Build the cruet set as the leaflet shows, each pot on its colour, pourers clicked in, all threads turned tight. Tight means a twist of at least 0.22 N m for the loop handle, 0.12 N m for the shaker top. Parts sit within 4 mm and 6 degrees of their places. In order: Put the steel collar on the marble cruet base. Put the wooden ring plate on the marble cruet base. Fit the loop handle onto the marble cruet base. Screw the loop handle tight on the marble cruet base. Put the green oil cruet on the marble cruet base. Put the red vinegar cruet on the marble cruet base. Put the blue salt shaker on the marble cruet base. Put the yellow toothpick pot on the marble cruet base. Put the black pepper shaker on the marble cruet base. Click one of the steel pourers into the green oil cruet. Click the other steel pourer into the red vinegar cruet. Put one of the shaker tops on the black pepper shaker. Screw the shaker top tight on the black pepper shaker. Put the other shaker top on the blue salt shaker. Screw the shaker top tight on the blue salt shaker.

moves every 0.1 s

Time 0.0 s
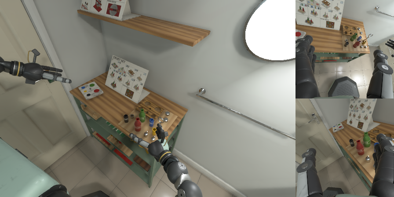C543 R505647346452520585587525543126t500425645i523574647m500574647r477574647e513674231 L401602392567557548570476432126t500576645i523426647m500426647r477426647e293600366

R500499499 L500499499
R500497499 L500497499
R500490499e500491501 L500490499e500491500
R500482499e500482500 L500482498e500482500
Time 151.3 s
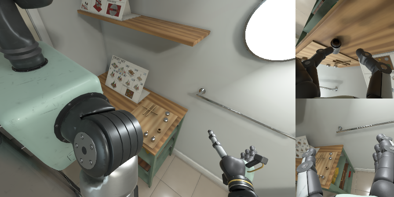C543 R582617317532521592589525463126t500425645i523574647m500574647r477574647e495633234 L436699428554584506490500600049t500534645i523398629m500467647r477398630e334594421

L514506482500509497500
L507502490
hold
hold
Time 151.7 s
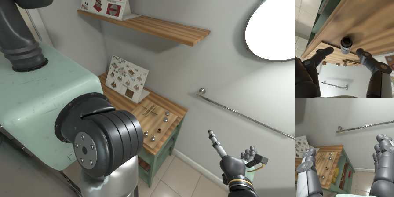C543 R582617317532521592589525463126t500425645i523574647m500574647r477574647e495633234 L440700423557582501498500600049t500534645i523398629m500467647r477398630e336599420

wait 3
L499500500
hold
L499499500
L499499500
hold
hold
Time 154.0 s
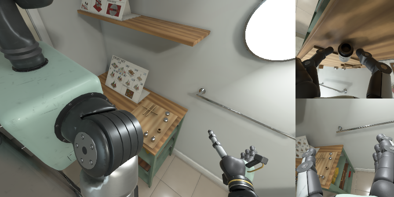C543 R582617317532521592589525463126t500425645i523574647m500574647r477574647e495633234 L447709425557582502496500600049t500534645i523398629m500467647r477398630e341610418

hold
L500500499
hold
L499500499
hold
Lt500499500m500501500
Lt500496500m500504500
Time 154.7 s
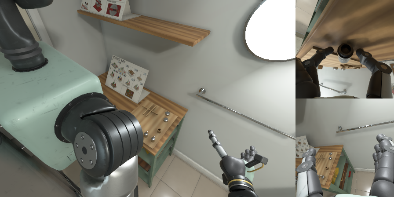C543 R582617317532521592589525463126t500425645i523574647m500574647r477574647e495633234 L448710425557582503495500600049t500534645i523398629m500468647r477398630e342610418

Lt500493500m500508500
Lt500490500m500511500
Lt500488500m500512500
Lt500496499i500500501m500505498
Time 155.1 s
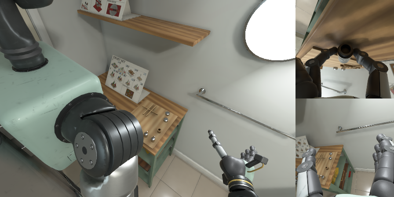C543 R582617317532521592589525463126t500425645i523574647m500574647r477574647e495633234 L448710425557582503495500600030t500525645i523398629m500477647r477398630e342610418

Lt500491497i500502502m500514495r500502501
Lt500485494i500505505m500525489r500505504
Lt500481493i500506505m500528488r500507506
Li500506505r500506505
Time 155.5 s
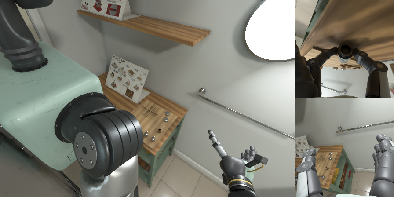C543 R582617317532521592589525463126t500425645i523574647m500574647r477574647e495633234 L448710425557582503495500600028t500524644i523402633m500479646r477406636e342610418

Li500506505r500504503
Li500506505r500504503
Li500507505
hold
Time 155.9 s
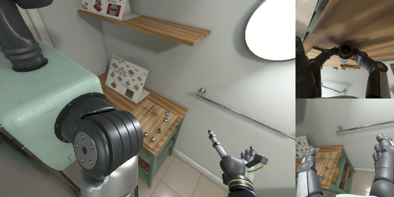C543 R582617317532521592589525463126t500425645i523574647m500574647r477574647e495633234 L448710425557582503495500600028t500524644i523409639m500479646r477410639e342610418

L500494500
L500486500i500503502r500501501
L507480505499494497500
L516478510498487493500
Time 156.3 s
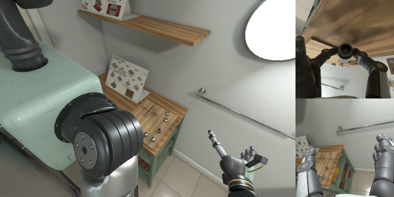C543 R582617317532521592589525463126t500425645i523574647m500574647r477574647e495633234 L450704427560580506489501599028t500524644i523413641m500479646r477411640e341608419

L520479515497480491500
L520481519495474490500
L517485522493468489500
L513489523491463488500
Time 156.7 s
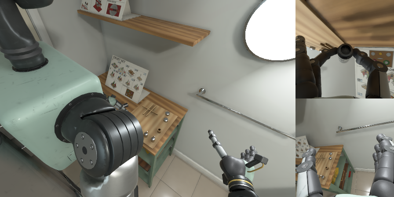C543 R582617317532521592589525463126t500425645i523574647m500574647r477574647e495633234 L458696436565572526450514586027t500524644i523413641m500479646r477411640e341612415

L508493524488460488500
L504495523486459487500
L500495522485459486500
L497495521485460486500
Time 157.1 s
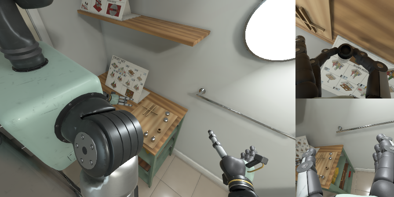C543 R582617317532521592589525463126t500425645i523574647m500574647r477574647e495633234 L459694447555567549417541537027t500524644i523413641m500479646r477411640e343622407

L494496521484461485500
L491496520483461483500
L488496519483463481500
L485497519484464480500
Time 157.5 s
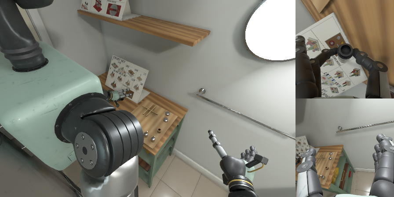C543 R583617317532521592589525463126t500425645i523574647m500574647r477574647e495633234 L454693456542568560428565477027t500524644i523413641m500479646r477411640e346631397

L481498518484464478500
L478498516484464477500
L475498514485465476500
L471496512486466475500
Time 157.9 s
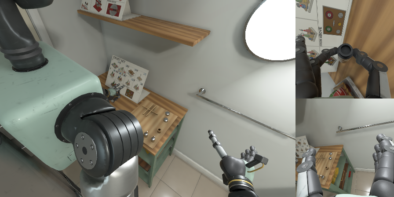C543 R583617317532521592589525463126t500425645i523574647m500574647r477574647e495633234 L444692463533568566479573435027t500524644i523413641m500479646r477411640e348637384

L466495508487466474500
L463494505488466473500
L458493502489466473500
L454492499490466473500
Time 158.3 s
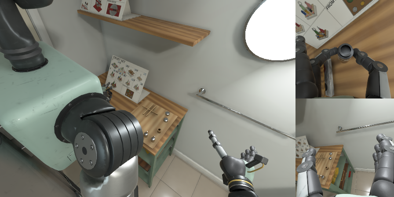C543 R582617317532521592589525463126t500425645i523574647m500574647r477574647e495633234 L426689464526567570543557430027t500524644i523413641m500479646r477411640e347639365

L450491499491466473500
L447489501493467475500e496494459
L447490506496470477500e497493467
L452493510498473481500e501496476
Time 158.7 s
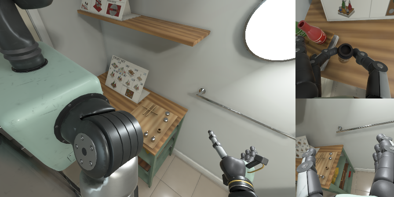C543 R582617316532521592589525463126t500425645i523574647m500574647r477574647e495633234 L404685464516564575586528458027t500524644i523413641m500479646r477411640e346637347

L456495516499477483500
L457496522501480485500
L458500527502482487500
L461505527501484489500e505505507
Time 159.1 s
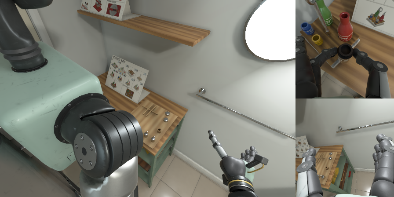C543 R582617316532521592589525463126t500425645i523574647m500574647r477574647e495633234 L385684473507560580599508486027t500524644i523413641m500479646r477411640e349637344

L468506523501488491500e503504509
L476505517501491493500e503503507
L486504509500495496500
hold
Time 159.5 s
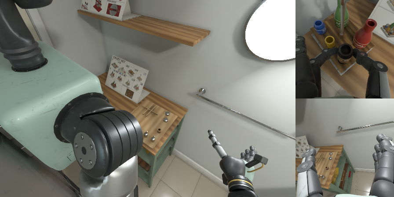C543 R582617317532521592589525463126t500425645i523574647m500574647r477574647e495633234 L376687479503559581600499497027t500524644i523413641m500479646r477411640e349639347

hold
hold
hold
L499501500
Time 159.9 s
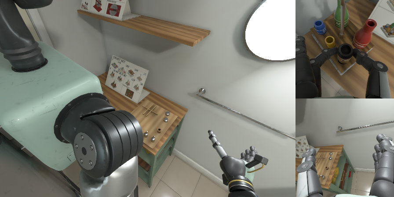C543 R582617316532521592589525463126t500425645i523574647m500574647r477574647e495633234 L376686479503559581600500497027t500524644i523413641m500479646r477411640e349639347

L499503500
L499505500
L500505500
L500505500
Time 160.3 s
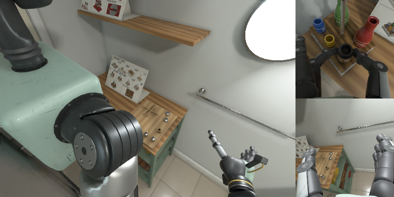C543 R582617316532521592589525463126t500425645i523574647m500574647r477574647e495633234 L376689479503559581600500497027t500524644i523413641m500479646r477411640e350639347

L499505499
L499505499
L500506500
L500506500
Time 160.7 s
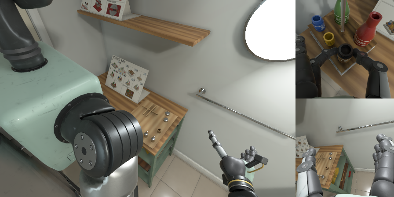C543 R582617316532521592589525463126t500425645i523574647m500574647r477574647e495633234 L376691479503559581600500497027t500524644i523413641m500479646r477411640e351639347

L499505500
L500505500
L500505500
L500505500
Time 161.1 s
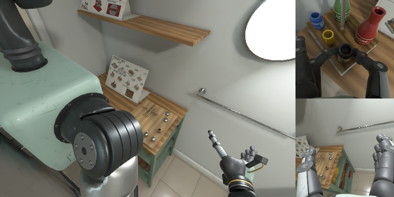C543 R582617316532521592589525463126t500425645i523574647m500574647r477574647e495633234 L376694479503559581600500497027t500524644i523413641m500479646r477411640e351640347

L500506500
L500505500
L499505500
L499505500t500485495m500521492
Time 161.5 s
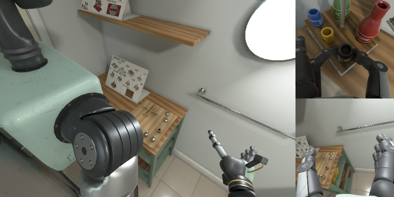C543 R582617316532521592589525463126t500425645i523574647m500574647r477574647e495633234 L376696479503559581600500497027t500524644i523413641m500479646r477411640e352640348

Lt500494499m500508498
L500501499t500501500m500500501
Lm500499500
Lt500501500
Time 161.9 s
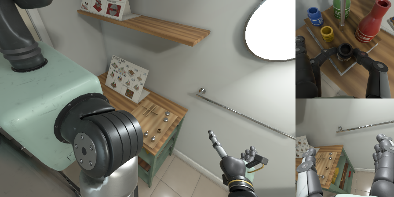C543 R582617316532521592589525463126t500425645i523574647m500574647r477574647e495633234 L376696479503559581600500497031t500526644i523413641m500477647r477411640e353641348

Lt500501500m500500499
Lt500503500m500498500
Lt500506500i500496497m500494500r500496497
Li500492494m500494500r500493495
Lt500503500i500491494r500489492
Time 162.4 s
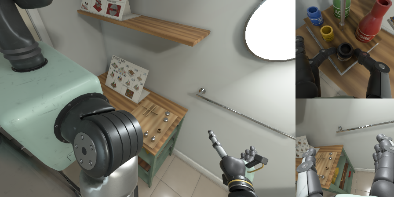C543 R582617316532521592589525463126t500425645i523574647m500574647r477574647e495633234 L376697479503559581600500497040t500530645i523411639m500472646r477409638e353641348

Li500490492r500492494
Li500491493r500495496
Li500493494r500496497
Lr500496496
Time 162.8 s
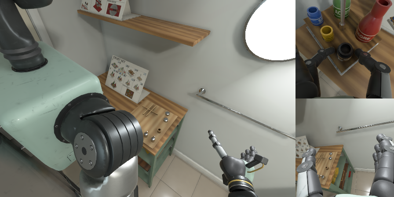C543 R582617316532521592589525463126t500425645i523574647m500574647r477574647e495633234 L376697479503559581600500497043t500531645i523399631m500470646r477401632e353641348

hold
L499499500i500498498r500496497
L499494495r500497498
L499489488t500499500i500498498m500501500r500497497
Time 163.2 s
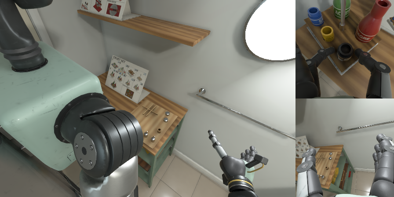C543 R582617317532521592589525463126t500425645i523574647m500574647r477574647e495633234 L376696478503559581600500497043t500531645i523400631m500470646r477399630e352640347

L502485480t500498500m500504500e494493482
L508483475t500499500m500500501e495491478
L522486471500507500500t500498500m500503500
L537491470500516500500t500500501i500496496m500499500
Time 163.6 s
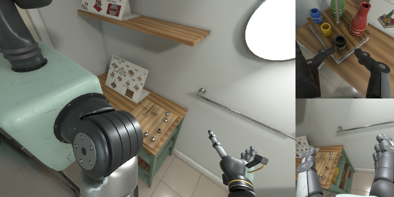C543 R582617316532521592589525463126t500425645i523574647m500574647r477574647e495633234 L381689468506559581600500493041t500530645i523400632m500472647r477401632e350636338

L543495473500527500500r500497498
L543498477499537500500t500501500e456474522
L538500480498542501500i500497498r500496496e451472542
L535501482497543501500r500498498e459474555
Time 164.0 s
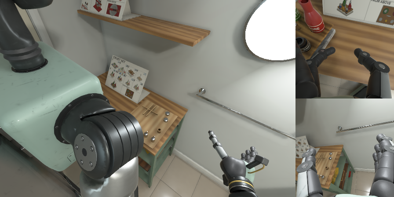C543 R582617316532521592589525463126t500425645i523574647m500574647r477574647e495633234 L401688458543560568584501446041t500530645i523400631m500471646r477399631e335627344

L534500484497543502500i500497497e469476566
L533500485497543503500i500499499e479477574
L532500487497542504500i500499499e490479580
L531499488498542504500
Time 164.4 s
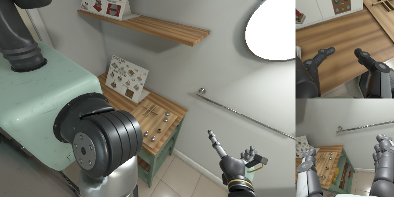C543 R582617316532521592589525463126t500425645i523574647m500574647r477574647e495633234 L417688450571565528536500407042t500531645i523398629m500471646r477398629e325618373

L528498489499540505500
L525498491500536505500
L522498491500533504500
L520498491501531504500
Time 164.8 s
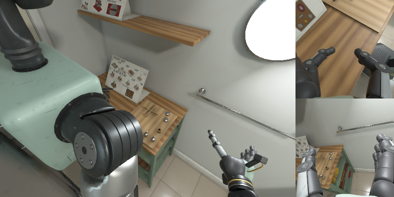C543 R582617317532521592589525463126t500425645i523574647m500574647r477574647e495633234 L429689445571569487482500402042t500531645i523397629m500471646r477398629e331612404

L519498491502529504500e538503541
L520497491502530504500e545508537
L521498488503530504500e549509534
L521498488504531504500
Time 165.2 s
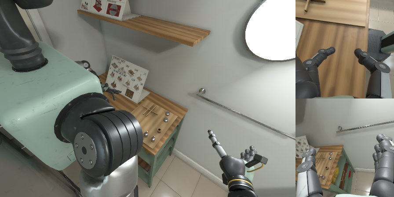C543 R582617317532521592589525463126t500425645i523574647m500574647r477574647e495633234 L438689441555574461441501419042t500531645i523397629m500471646r477398629e348614421

L520498487504531504500e553502529
L520498487504529504500e549489531
L520498486505529503500e548479532
L520498486506531502500e551474530
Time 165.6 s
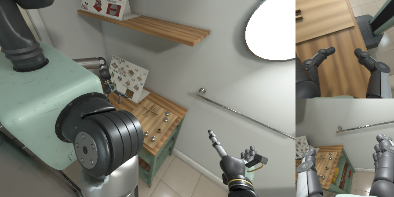C543 R582617317532521592589525463126t500425645i523574647m500574647r477574647e495633234 L446689435530579446412501453042t500531645i523397629m500471646r477398629e369610435

L521498484506533502500e557473526
L522498482507535502500e562474520
L523499479509539501500e566474513
L524499478509541499500e566475505
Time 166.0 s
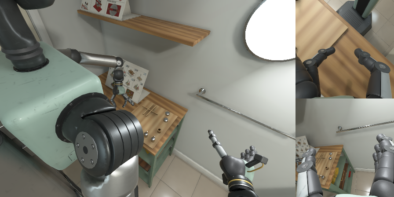C543 R582617317532521592589525463126t500425645i523574647m500574647r477574647e495633234 L456689428499585447400501505042t500531645i523397629m500471646r477398629e394599445

L524499477509541498500e565471500
L523499476509540496500e563468496
L522499475508540495500e560463491
L522500474507541494500e557465485
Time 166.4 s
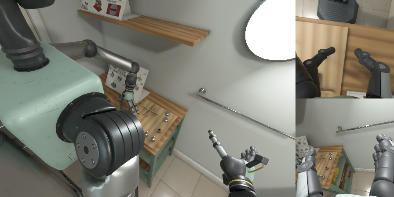C543 R583617317532521592589525463126t500425645i523574647m500574647r477574647e494633234 L467689419476591467421502562042t500531645i523397629m500471646r477398629e421585445

L522500474506541493500e548476481
L522500474505540492500e541486479
L522500473504540491500
L523500472502540490500
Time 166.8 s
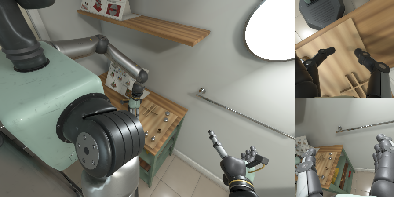C543 R583617316532521592589525463126t500425645i523574647m500574647r477574647e494633234 L478689408474596491472502596042t500531645i523397629m500471646r477398629e440577437

L525500470500541489500
L527500469498540489500
L529500468496540489500
L530501466495538490500
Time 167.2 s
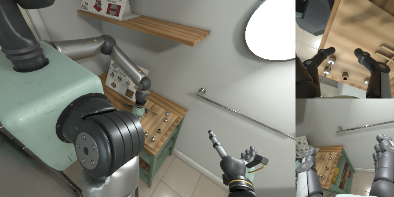C543 R583617316532521592589525463126t500425645i523574647m500574647r477574647e494633234 L491690396488599500533503594042t500531645i523397629m500471646r477398629e450575430

L532503465495535492500
L529504468496526494500
L521504475498512497500
L512503485499503499500
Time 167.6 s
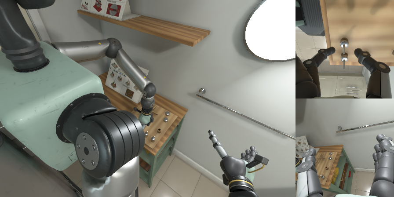C543 R583617316532521592589525463126t500425645i523574647m500574647r477574647e494633234 L504691383497600498566503575042t500531645i523397629m500471646r477398629e459576421

hold
hold
hold
hold
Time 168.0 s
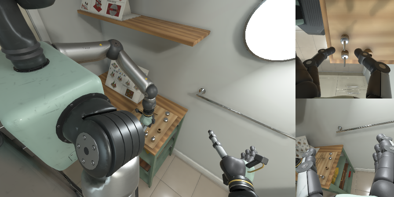C543 R583617317532521592589525463126t500425645i523574647m500574647r477574647e494633234 L505692382497600498566504575042t500531645i523397629m500471646r477398629e460577420

hold
L498511499
L497522499500499499500
L497524499
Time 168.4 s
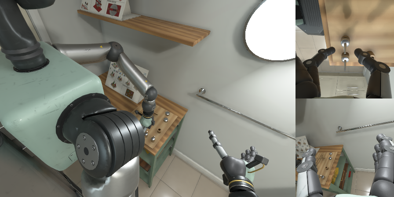C543 R583617316532521592589526463126t500425645i523574647m500574647r477574647e494633234 L505697381497600498566503575042t500531645i523397629m500471646r477398629e460580419

L498521500t500499500m500501500
L498518500t500496500m500504500
L498514499t500493499i500502502m500511498r500501501
L498507500t500499500i500500501m500501500r500499500
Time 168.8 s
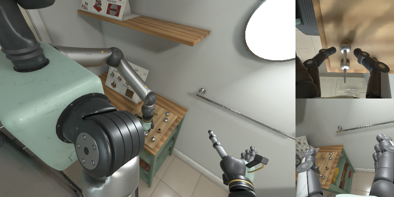C543 R583617317532521592589525463126t500425645i523574647m500574647r477574647e494633234 L505705381498600498565503576036t500528645i523397629m500475646r477398629e460586417

Lt500498500m500501500
hold
Lm500501501
Lt500496500i500499499m500504500
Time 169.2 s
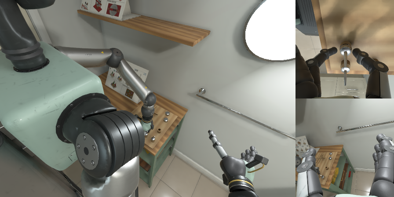C543 R583617316532521592589525463126t500425645i523574647m500574647r477574647e494633234 L505705381498600498565503576032t500526645i523399630m500476647r477398630e460586417

Lt500493500m500508500
Lt500490500m500505500
Lt500496500m500505500
Lt500501500m500505500
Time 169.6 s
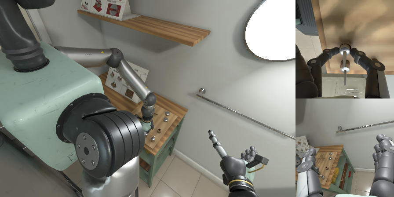C543 R583617316532521592589525463126t500425645i523574647m500574647r477574647e494633234 L505705381498600498565503576022t500520645i523399630m500481647r477398630e460586417

Lt500495498i500499499m500509497
Lt500484494i500502501m500524489r500502502
L499500500t500473487i500505504m500536478r500505504
Lt500471486i500507505m500538476r500508506
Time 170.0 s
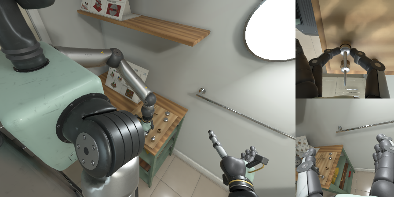C543 R583617316532521592589525463126t500425645i523574647m500574647r477574647e494633234 L505706381498600498565503576017t500519644i523404635m500484646r477402633e460586417

Li500506504m500539476r500507506
Li500504503r500506505
Lr500507504
Li500499499
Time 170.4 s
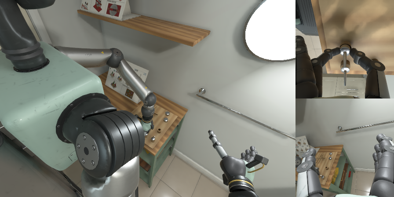C543 R583617316532521592589525463126t500425645i523574647m500574647r477574647e494633234 L505706381498600498565503576017t500519644i523411640m500484646r477410640e460586417

hold
L499497500
L499490500
L498483501499500500500
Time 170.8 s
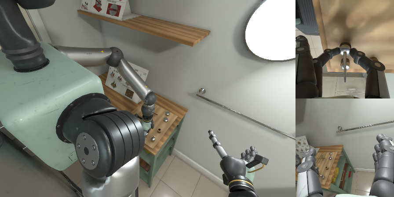C543 R583617316532521592589525463126t500425645i523574647m500574647r477574647e494633234 L505703381498600498565503576017t500519644i523415643m500484646r477417644e460585418

L493482508497498501500
L487482517494495502500
L478480529489492503500
L470475539486489503500e453484547
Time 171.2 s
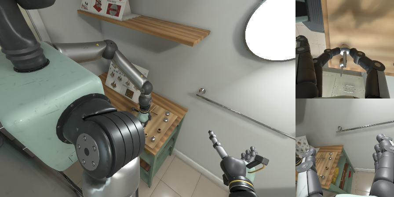C543 R583617316532521592589526463126t500425645i523574647m500574647r477574647e494633234 L498694390496599486558514580017t500519644i523415643m500484646r477417644e451580428

L463472546484488500500e440482551
L460473547484489497500
L458474546486490494500
L458474544489492492500
